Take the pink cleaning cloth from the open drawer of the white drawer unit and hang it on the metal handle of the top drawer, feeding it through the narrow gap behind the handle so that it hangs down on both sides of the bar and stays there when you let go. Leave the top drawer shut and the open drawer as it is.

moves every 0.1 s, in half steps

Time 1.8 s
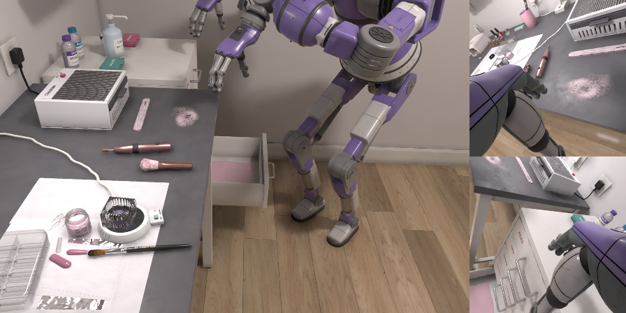C535 R478621614500600500428500431096t515488623i521606624m504606625r487607622e534608683 L497615500500600500572500569096t515512623i521394624m504394625r487393622e578587480

hold
E506491
E518473
E531454
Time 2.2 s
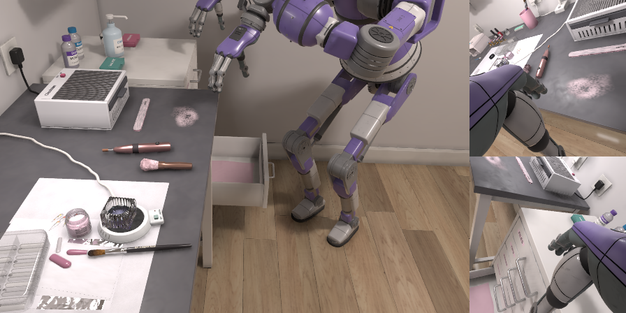C535 R478621614500600500428500431096t515488623i521606624m504606625r487607622e534608683 L497616500500600500572500569096t515512623i521394624m504394625r487393622e578587480

E533450
E524464
hold
hold
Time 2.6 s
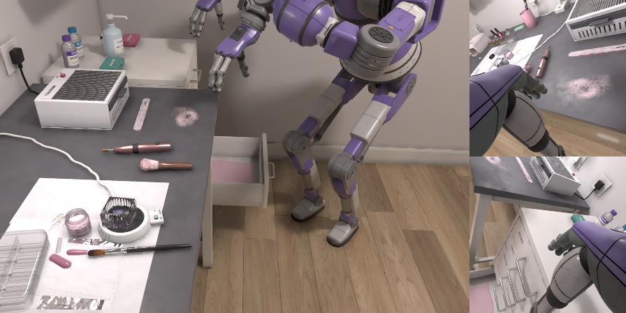C535 R478621614500600500428500431096t515488623i521606624m504606625r487607622e534608683 L497615500500600500572500569096t515512623i521394624m504394625r487393622e578587480

hold
hold
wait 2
R512500504500488500500 L514500512512498498500
R524500510500474500500 L528500528528494496500
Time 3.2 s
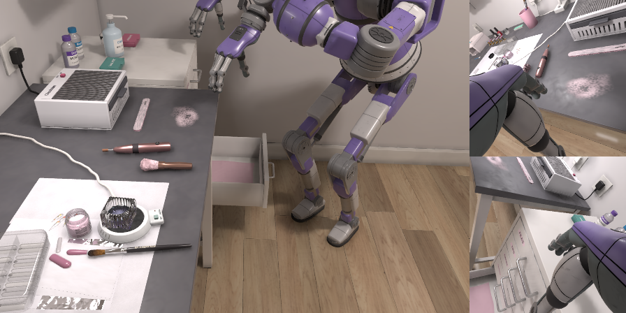C535 R478621614500600500430500429096t515488623i521606624m504606625r487607622e535608683 L498616502501600503572498570096t515512623i521394624m504394625r487393622e578587480

R538500514500460500500 L544502542542492496500
R548500518500452500500 L552504552552490494500
R552500518500446500500 L558504558556490494500
R552504518500446498500 L558504558558490494500e536542492
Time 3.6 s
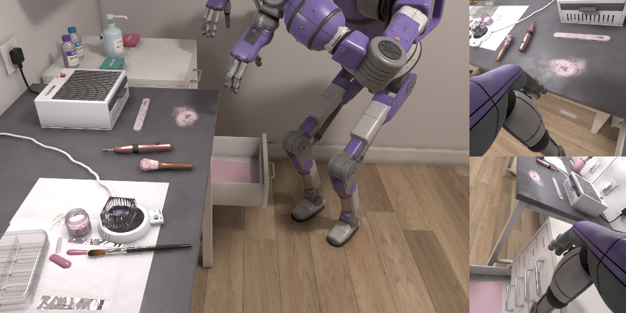C535 R488621617499600500456500410096t515488623i521606624m504606625r487607622e541611683 L508616513502593536567471569096t515512623i521394624m504394625r487393622e584595478

R552516518500444498500 L560506560560488492500
R550534514500448500500 L558506558558488492500
R538564506500460500500 L552508556556490492500
R526590498502472498500 L546512552558490492500
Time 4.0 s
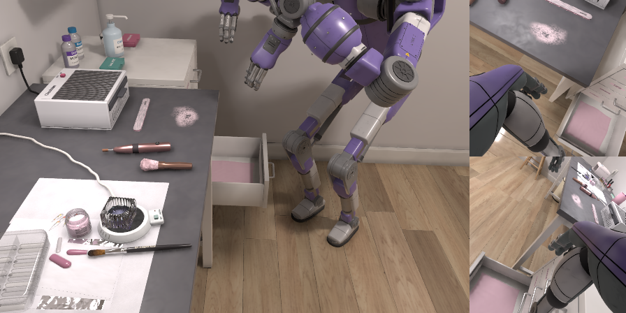C535 R497628620499600499491499400096t515488623i521606624m504606625r487607622e548615682 L520616526502571571559442556096t515512623i521394624m504394625r487393622e593606478

R512604492502484498500 L534516546560490492500
R502606490 L522520536558490494500
R498606488 L506522526556490494500
R498606488 L496526518558488492500
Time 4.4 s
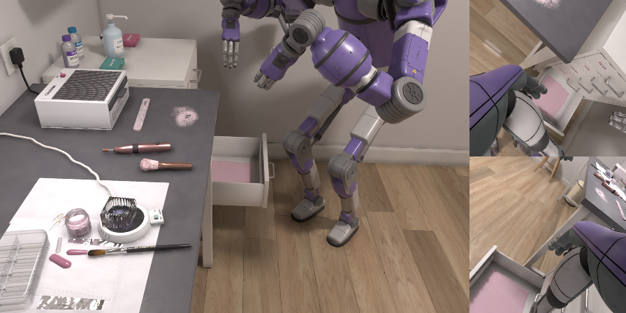C535 R499650618501600500498500400096t515488623i521606624m504606625r487607622e556620680 L525619535499535594552420531096t515512623i521394624m504394625r487393622e603619481

R498604486 L488528512558488494500
R498604486 L486530512556490494500
R500606488e518534472 L486530514556490494500
R498606488500504502500e516538468 L484530516556488494500
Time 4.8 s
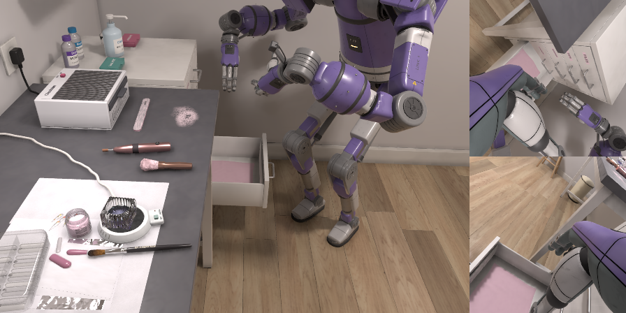C535 R499673615501600500498500400096t515488623i521606624m504606625r487607622e559626675 L522623538492495600547412499096t515512623i521394624m504394625r487393622e608631490

R496606490500508502500e516538466 L486528516554488494500
R494606492500514500500 L488524514548490494500
R492606496500520500500 L490518510536494496500
R490604498500526502500 L494512508524496498500
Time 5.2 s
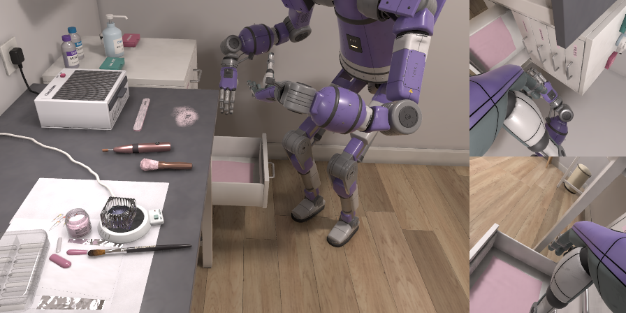C535 R497695613501600500489500401096t515488623i521606624m504606625r487607622e562634668 L519626541484462591544415472096t515512623i521394624m504394625r487393622e611640499

R490606502500534502500 L496508504514496498500
R488606504500538502500e524540442
R486604504500540500500e518540438 L500500500
R486602504500540500500e504532450
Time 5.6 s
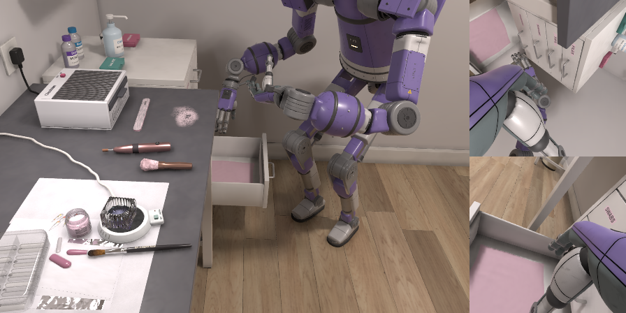C535 R495717614501600500463500407096t515488623i521606624m504606625r487607622e566642656 L519627541483457589544416468096t515512623i521394624m504394625r487393622e612642502

R488596506500538502500e494522466
R488588506502536502500e486516474
R490568504502528502500e482512482
R492546502500520500500e486510486
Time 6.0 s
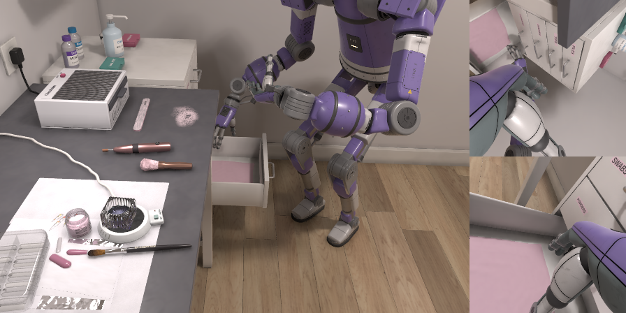C535 R492736615500600500442500419096t515488623i521606624m504606625r487607622e563646650 L519627541482457589544416468096t515512623i521394624m504394625r487393622e612642502

R496524502500510500500
hold
hold
hold
R502504500 L500504500
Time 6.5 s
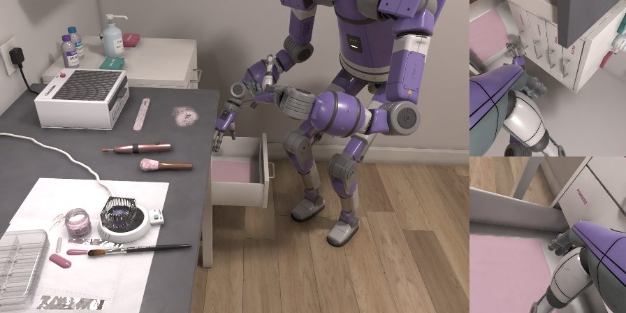C535 R492739615500600500438500421096t515488623i521606624m504606625r487607622e562647649 L519627541483457589544416468096t515512623i521394624m504394625r487393622e612642502

R502516502e490506516 L500516500e498516498
R502532502e482516528 L500534500e498536498
R502548504e478526528 L498550500e498552500
R500556500500500500500e476532518 L498556500502500500500e498554502
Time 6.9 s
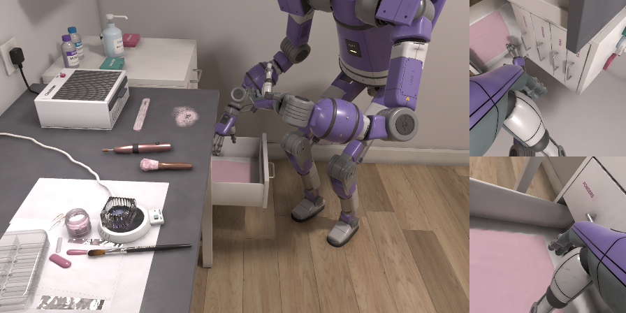C535 R492745615500600500438500421096t515488623i521606624m504606625r487607622e559650653 L518634541482457589544416468096t515512623i521394624m504394625r487393622e612648502

R500554500e478534512 L500554500e498554500
R498544500e484534512 L500546500e498550498
R500542500e486532512 L500542500e498548496
R500540500e488532512 L500540500e498548494
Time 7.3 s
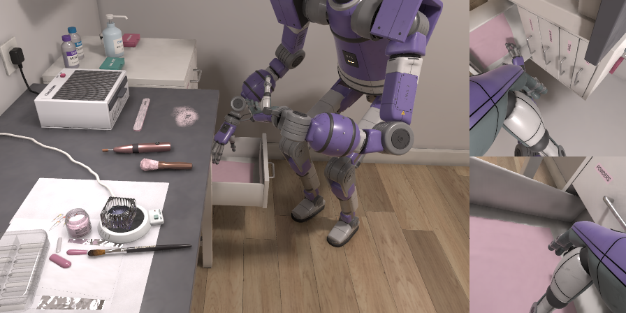C535 R492755615500600500438501421096t515488623i521606624m504606625r487607622e555657655 L518644541483456588544416467096t515512623i521394624m504394625r487393622e612659501

R498540500e486532512 L500540500e498550494
R498540498e484532514 L500538500e498550492
R498534498e484528518 L500532500e496548490
R500524498e486520522 L502522500498500500500e496542488
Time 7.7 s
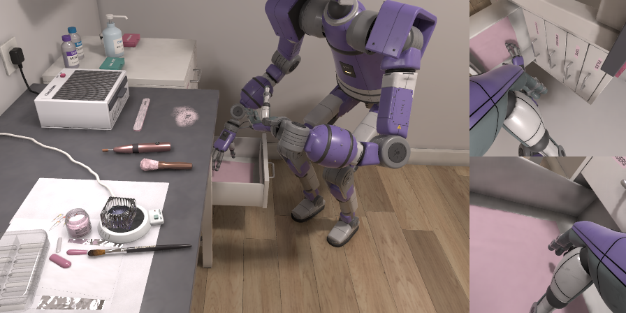C535 R492764615500600500438501422096t515488623i521606624m504606625r487607622e552664658 L518652541483456588544416467096t515512623i521394624m504394625r487393622e612669500

R498508498e486504518
L500500500
hold
hold
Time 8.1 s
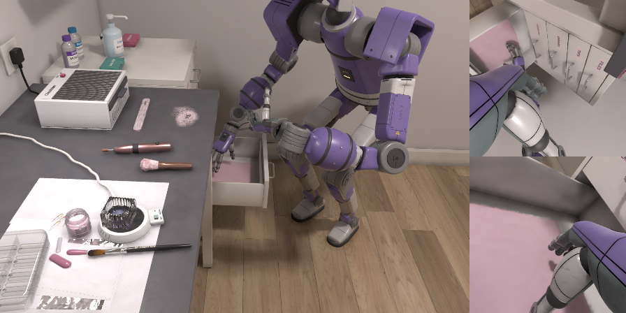C535 R492764615500600500438500421096t515488623i521606624m504606625r487607622e550664661 L519653541483457589544416468096t515512623i521394624m504394625r487393622e611672499

hold
Ri500501500
Rt500496498i500506497m500503498r500501500
Rt497487493i500514492m500510494r500506497
Rt500480488i500520487m500514491r500514491
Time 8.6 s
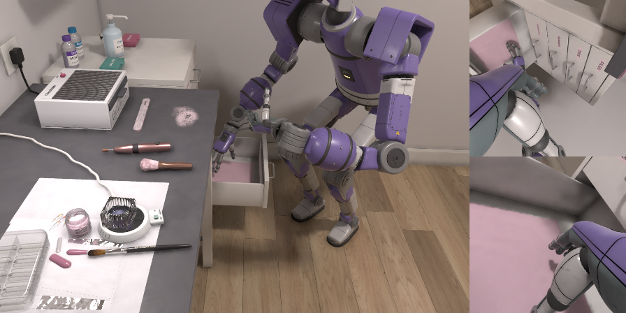C535 R492765615500600500438500421096t514484621i521609623m504610623r487609621e550664661 L519653541483457589544416468096t515512623i521394624m504394625r487393622e611672499

Rt500481486i500520485m500520486r500517488
Rt500489490i500512489m500514489r500517487
Rt501495494i500506493m500509492
Rm500503497r500506495
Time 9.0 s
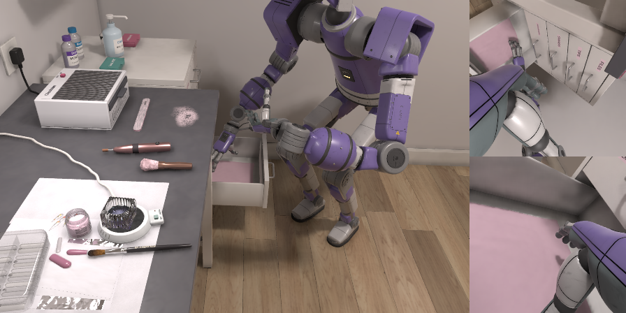C535 R492765615500600500438500421096t514465607i521629608m504629609r487629607e550664661 L519653541483457589544416468096t515512623i521394624m504394625r487393622e611672499

Rt501499499
R498502500
R490510500
R480518498
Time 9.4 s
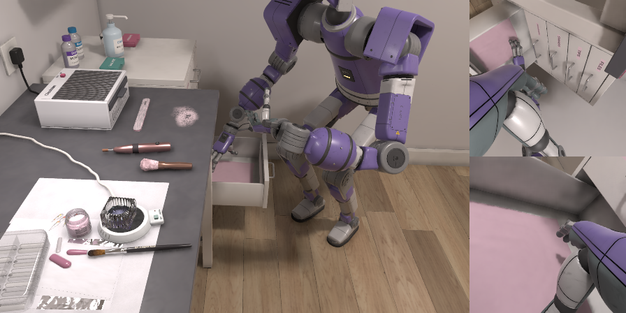C535 R491765615501600500438501421096t515464606i521629607m504630608r487631605e549665660 L519653541483457589544416468096t515512623i521394624m504394625r487393622e611672499

R472526496500502502500
R470532498
R478536500
R488536500
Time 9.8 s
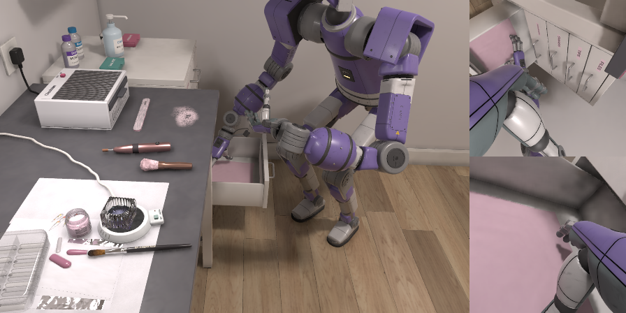C535 R485773615500600500437500422096t515464606i521629607m504630608r487631605e545669654 L518653541483457589544416468096t515512623i521394624m504394625r487393622e611672499

R496532498
R498524500
R500516500
R500508500
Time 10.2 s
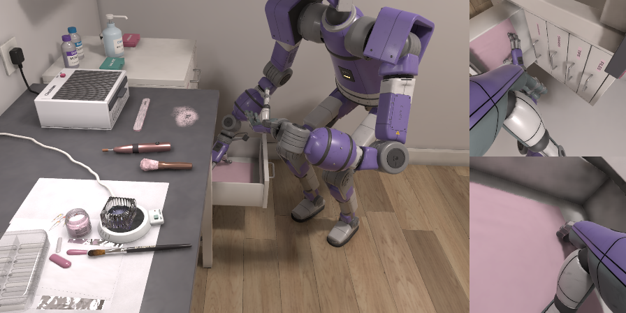C535 R485777614499600500437499422096t515464606i521629607m504631607r487631605e544673648 L519653541483457589544416468096t515512623i521394624m504394625r487393622e611672499

R502506500500500500500
hold
hold
R502502502t500504504i500496504m500495505r500496504
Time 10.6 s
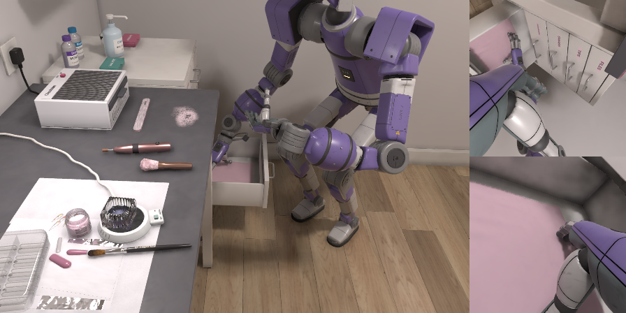C535 R485777614499600500437499422096t515463606i521629607m504631607r487631605e544673648 L519653541483457589544416468096t515512623i521394624m504394625r487393622e611672499

R502500502t500507505i500496503m500497502r500494505
R502500500t500517511i500491506m500493503
R502500500t501528515i499484507m500489504r500497502
R502500500t501529515i499484507m500490504
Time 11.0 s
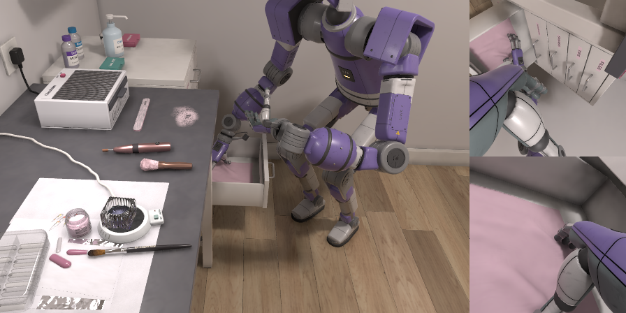C535 R485776614499600500437500422096t515472612i520620613m504623611r487625610e544673649 L519653541483457589544416468096t515512623i521394624m504394625r487393622e611672499

R502502502t501527513r500499501
R504502500t501525511i500490504m500496502r500498502
R504502498t501525510i500490504m500497502r500497502
R504500496t502525509i500491504m500497502r500497502
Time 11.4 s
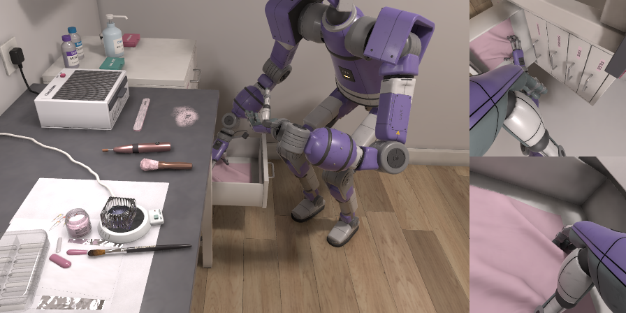C535 R485774615500600502437501422096t514483619i520610617m504617614r488622612e543671651 L519653541483457589544416468096t515512623i521394624m504394625r487393622e611672499

R502500496t502525508i500492504m500496503r500497502
R502498496t502525506i500492504m500495503r500496503
R502498494t502526504i500492503m500495503r500495503
R502498494t502527503i500492503m500494503r500495504
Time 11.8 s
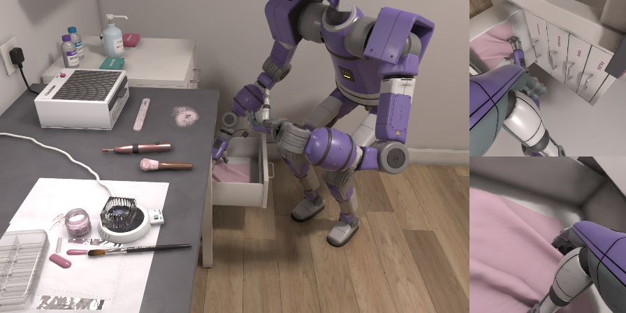C535 R485773615501600502437502422096t515495623i520601621m504611618r488617615e543670653 L519653541483457589544416468096t515512623i521394624m504394625r487393622e611672499

R502498494t502526502i500491504m500492505r500495504
R502500494t501531501i500485506m500487507r500491506
R502500494t501529501i500486506m500487506r500488504
R504500496t501526500i500485504m500486503r500489503
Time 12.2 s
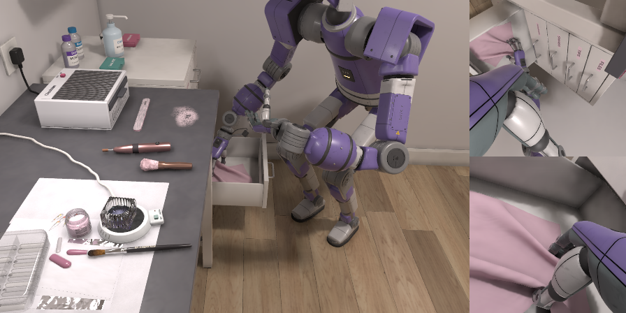C535 R484772615500600501437501422055t515523626i520589628m504597625r488606621e543669654 L519653541483457589544416468096t515512623i521394624m504394625r487393622e611672499

R504502498t502519499i500486502m500486501r500490501
R504502498t502516494i500483497m500488499r500488500
Rt503522487i501472492m500477497r500486500
Rt502521487i501473491m500477496r500484500
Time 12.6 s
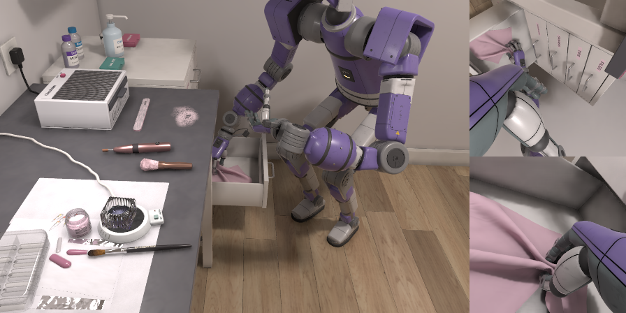C535 R485772614500600500438500422015t517544620i520568625m504580625r488592621e545670653 L519653541483457589544416468096t515512623i521394624m504394625r487393622e611672499

R500502500t500510495i500483495m500479498r500484500
R500502500t499498502i500493499m500491500r500483500
R500504500t499493504i500496500m500498501r500483500
R500504500t498492504i500497500m500500501r500483500
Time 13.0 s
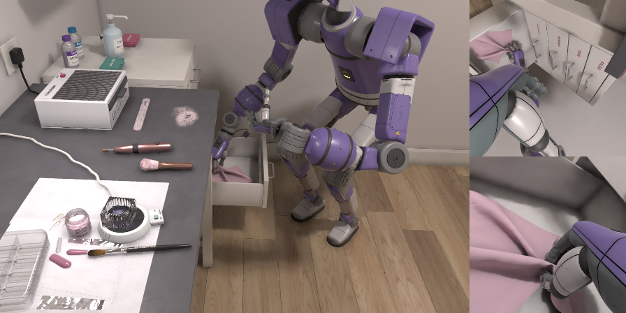C535 R485772614499600500437499422003t517543620i521560624m504563624r488569622e545670653 L519653541483457589544416468096t515512623i521394624m504394625r487393622e611672499

R500506500t499492503i500499500
Rt499493502i500501501r500493500
Rt499495502i500502501
R502504502m500501501
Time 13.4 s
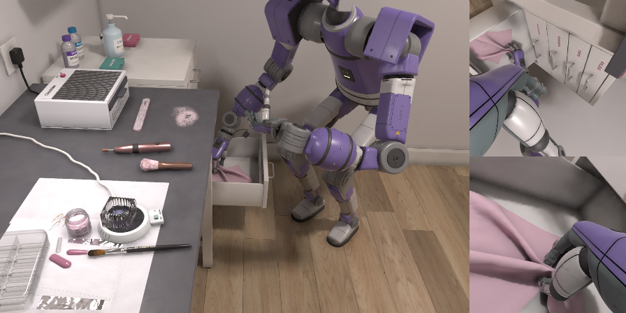C535 R485772614499600499437499422009t516537622i521559624m504562624r488559622e545670652 L519653541483457589544416468096t515512623i521394624m504394625r487393622e611672499

Rt500496501i500503501r500501500
Rt499493502i500504501m500502501r500504500
Rt499492502i500505501r500506500
R502504502
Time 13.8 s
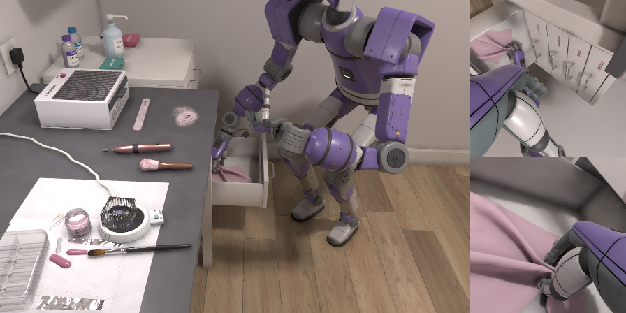C535 R485772614499600500437499422013t515535623i521562624m504563625r488564622e545670652 L519653541483457589544416468096t515512623i521394624m504394625r487393622e611672499

Rt499492502i500504501m500502501
Rt499492501i500504501
Rt500491501
Rt500492501m500502501
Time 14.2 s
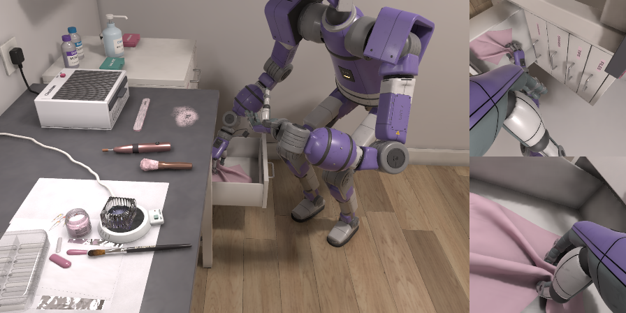C535 R485772614499600500437499422019t515530624i521564625m504564625r488565622e544670653 L519653541483457589544416468096t515512623i521394624m504394625r487393622e611672499

Rt500490501i501506501m499505501r500503500
R502500500t500484501i501513501m499512501r500509500
R504496500t500477500i501520500m499519500r500513500
R502492500t501474499i500525499m500524499r500515500
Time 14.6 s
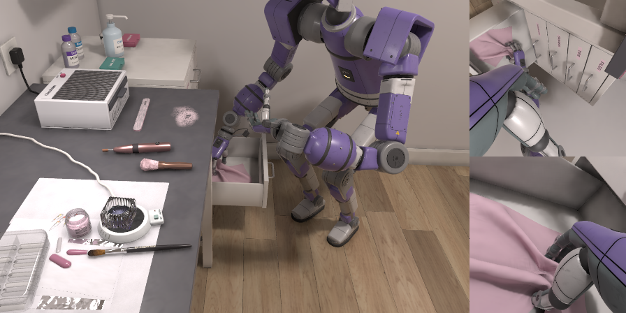C535 R485772614500600500437500422054t515511624i522580626m503579626r488576622e545670653 L518653541483457589544416468096t515512623i521394624m504394625r487393622e611672499

R500488500m501519499r500517500
R498484500t500489500i499512500m501514500r500517500
R500482500t499492500i500510500m500511500r500518499
R506478494500502500500t500490499i500509500m500513500r500518499
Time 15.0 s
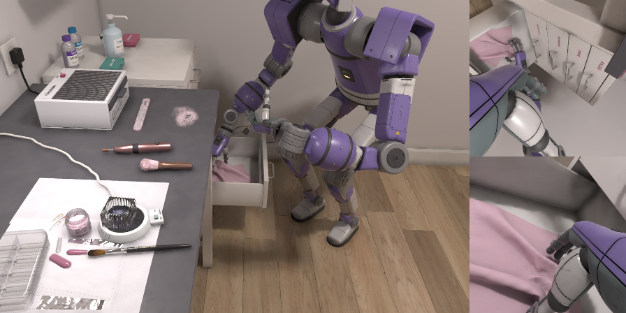C535 R485768614499600500437500422090t515494624i521600625m504599625r488598622e545668656 L519653541483457589544416468096t515512623i521394624m504394625r487393622e611672499

R510476490500504500500t500486496i500514496m500515497r500517496
R516484482500508498500t500485493i500516492m500516493r500516493
R520494476500512498500t502483491i500515491m500517490r500515491
R524502474500514500500t499483488i500517487m500514489r500514490
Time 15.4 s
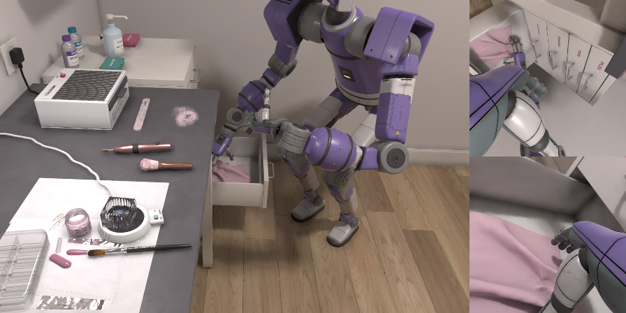C535 R489765610500600500432500426096t516474616i521617617m504620617r487619614e549667657 L518653541483457589544416468096t515512623i521394624m504394625r487393622e611672499

R524504474500514500500t498487489i500514488m500513489r500514489
R522506478500512500500t499492492i500510492r500509493
R520506478500510500500t501495495r500505496
R516504484500508500500m500502499
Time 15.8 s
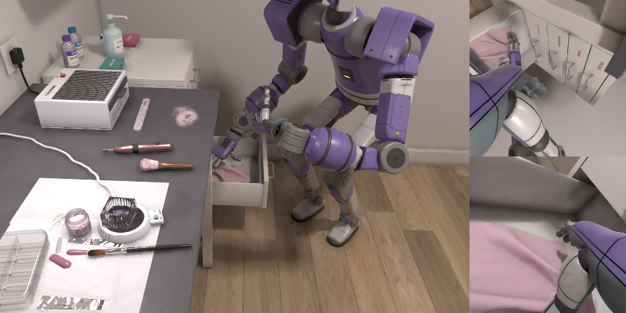C535 R493766606500600500426500432096t515464606i521630607m504630608r487630605e559671650 L519653541483457589544416468096t515512623i521394624m504394625r487393622e611672499

R512502488500506500500
hold
hold
hold
hold
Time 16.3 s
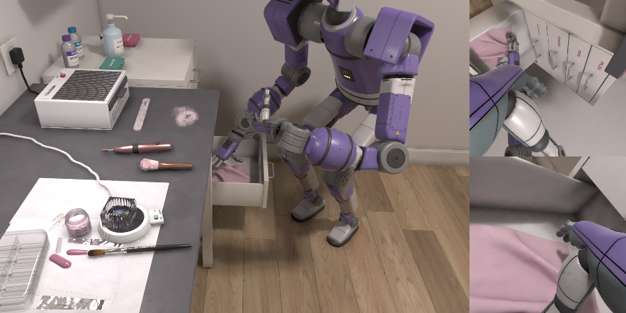C535 R494767605500600500425500434096t515464606i521630607m504631608r487631605e562672648 L519653541483457589544416468096t515512623i521394624m504394625r487393622e611672499

R500506500
R500516500
R498528498
R498538498
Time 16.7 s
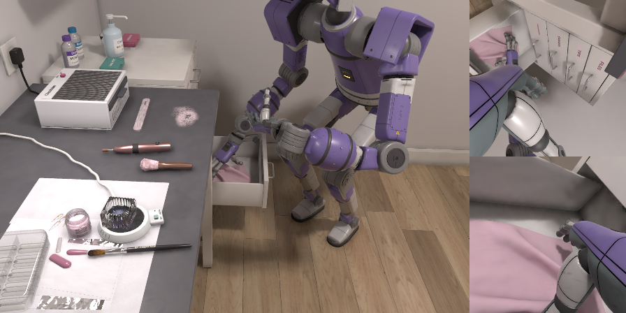C535 R494771604500600500425500434096t515464607i521630607m504631608r487631605e560673647 L519653541483457589544416468096t515512623i521394624m504394625r487393622e611672499

R498538500
R500530500
R500520500502502500500
R500512500
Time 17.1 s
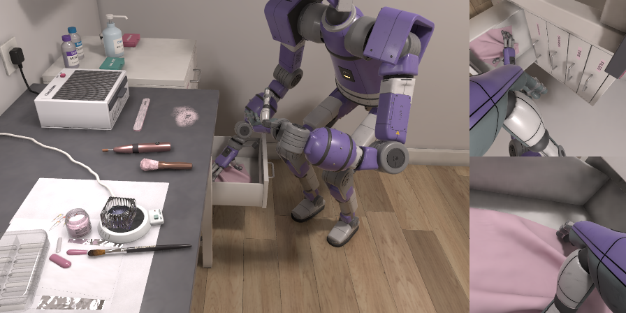C535 R494776604500600500425500434096t515464607i521630607m504631608r487631605e554674646 L519653541483457589544416468096t515512623i521394624m504394625r487393622e611672499

R500506500500500500500
R500506502
hold
hold
R502502500t499504503i500497502m500497503r500495504
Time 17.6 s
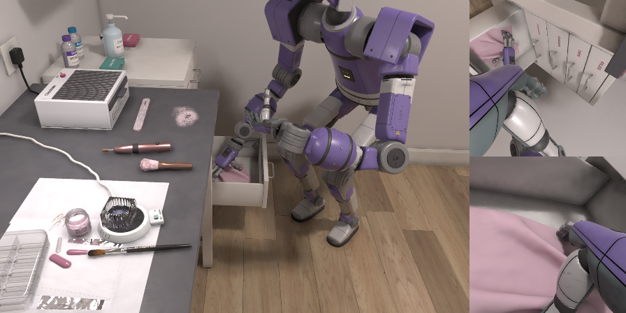C535 R493777604500600500425500434096t516464606i521630607m504632607r487631605e553674647 L519653541483457589544416468096t515512623i521394624m504394625r487393622e611672499

R502500500t500510507i499493504m500495503r500494505
R502500500t500520512i499487507m500492504
R502500500t501529515i499483508m500489504
Rt501527514
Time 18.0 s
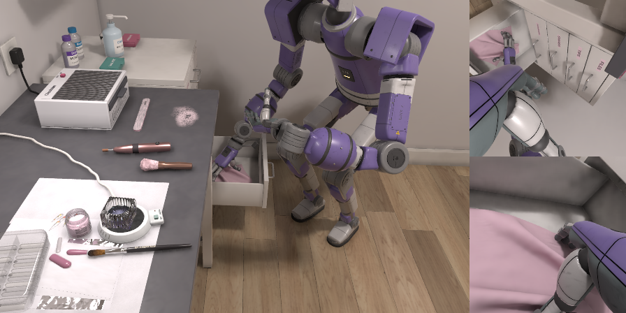C535 R493776604500600500425500434096t515472612i520621612m504624611r487625610e554674646 L519653541483457589544416468096t515512623i521394624m504394625r487393622e611672499

R504504500t501525512i500488505m500494502r500499501
R504502498t501524511i500490505m500496502r500498502
R504502496t501525510i500490505m500497503r500497502
R504502494t501525508i500491504m500497503r500497502
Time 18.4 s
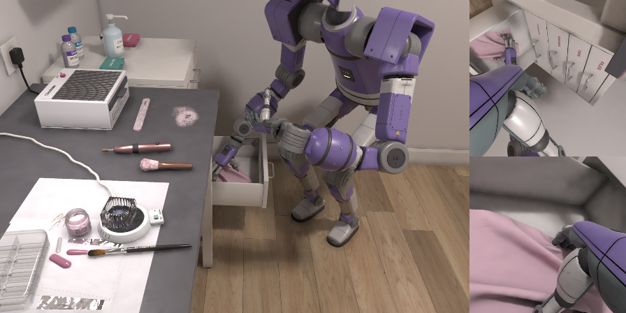C535 R493774605501600501425502434096t515483619i520612616m504618614r487623611e556674646 L519653541483457589544416468096t515512623i521394624m504394625r487393622e611672499

R504500494t501526507i500490504m500496503r500496503
R502500496t501526505i500490504m500494503r500495504
R500500496t502524503i500491503m500494503r500495504
Rt501523502i500492503m500494503r500495503
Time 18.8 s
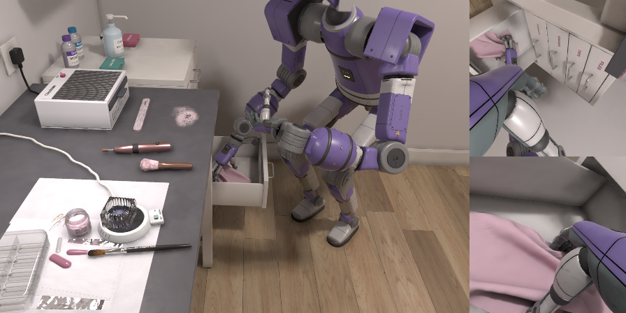C535 R494773605502600502425502434096t516496624i520603621m504612617r488618615e558674646 L519653541483457589544416468096t515512623i521394624m504394625r487393622e611672499

R502502494t501525501i500485506m500486507r500493504
R502502494t501530500i500485506m500486507r500489505
R504502496t501526500i500486505m500488505r500488504
Rt501520500i500486503m500490502r500488502
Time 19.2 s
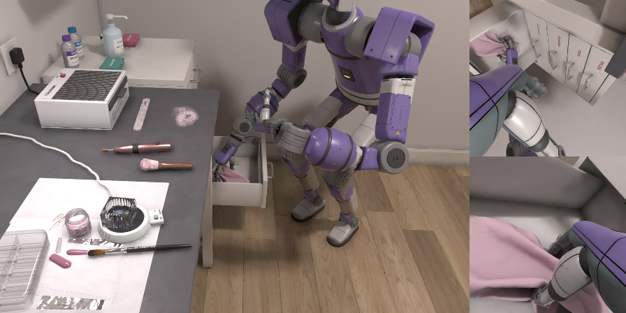C535 R493772604500600501425501434053t515525625i520590627m504597625r488606621e558674646 L519653541483457589544416468096t515512623i521394624m504394625r487393622e611672499

Rt502518494i501479498m500485499r500487501
R504506502t502516493i501477496m500483499r500487500 L500500500
R504506502t502518489i500473492m500478497r500485500
Rt501515492i500478493m500477497r500484500
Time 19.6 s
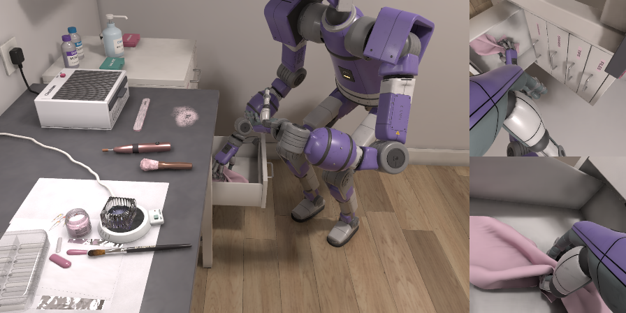C535 R494772604500600500425500434009t517546618i520565624m504576624r488589621e558673647 L519653541483457589544416468096t515512623i521394624m504394625r487393622e611672499

Rt500504498i500490497m500486498r500483500
R500502500t499497502i500494499m500494500r500483500
R500504500t499494503i500496500m500499501r500484500
R500506500t499492503i500498500m500500501r500489500
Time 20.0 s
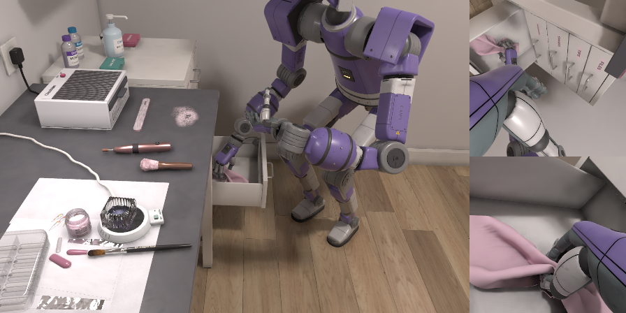C535 R493772604500600500425500434003t517543620i521561623m504563623r488567622e558673647 L519653541483457589544416468096t515512623i521394624m504394625r487393622e611672499

R502506502t499493503i500500501m500500501r500493500
Rt499494502i500502501m500501501
Rt499495502r500498500
Rt500502500i500499500m500499500r500498500
R504504502t501509497i500495499m500497499
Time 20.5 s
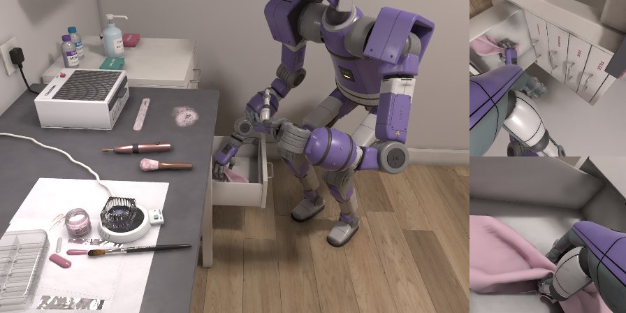C535 R493772604500600500425500434010t516537622i521560624m504563624r488560622e557673647 L519653541483457589544416468096t515512623i521394624m504394625r487393622e611672499

Rt502519493i500489497m500494499
Rt503527486i499484494m500491497r500499500
Rt504526486i499484493m500492497r500498500
R502506500t504526486i499483493m500492497
R500506502t504527486i500482493r500498500
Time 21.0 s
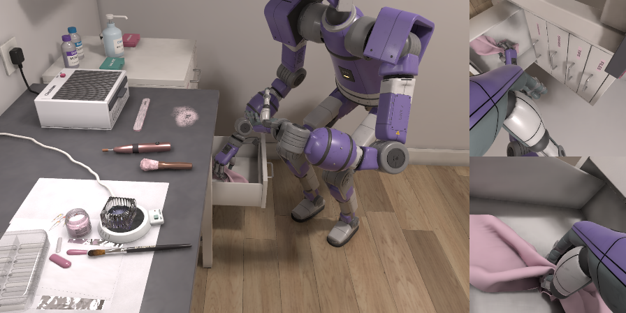C535 R494772604500600500425500434001t515542621i520558623m504558623r488558622e558673647 L519653541483457589544416468096t515512623i521394624m504394625r487393622e611672499

Rm501492497r500498500
Rt504528485i500481492m501491497r500498500
Rr500498500
Ri501480492
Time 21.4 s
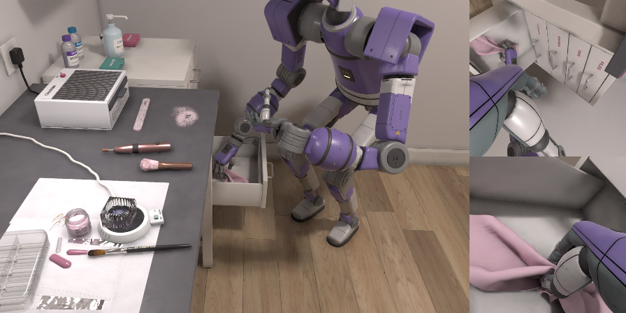C535 R493772604500600500425500434001t514542621i516558624m504558624r488556622e557673647 L519653541483457589544416468096t515512623i521394624m504394625r487393622e611672499

R502504502
R502486500t505529484m500491496r500499500
R504462498m500490496r500498500
R500428500500496500500t503530484
